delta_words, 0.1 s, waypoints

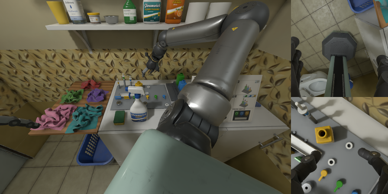R 16 381 686, -30 88 36, 75 -1 66, 64, tips 0 -42 145, 23 103 129, 0 40 147, -23 101 131. L -391 274 101, 0 100 0, 49 0 87, 126, tips 0 76 145, 23 -74 147, 0 -74 147, -23 -74 147. Base. Head -61 42. Camera 1405, 0 68 74, 100 0 0

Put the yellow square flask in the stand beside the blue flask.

R left 57 down 38 away 8 tipaway 2 ccw 9 tipleft 1 open 1t500500500i500501500m500501500r500502498 L near 1 tipaway 0 B500500500 E503499
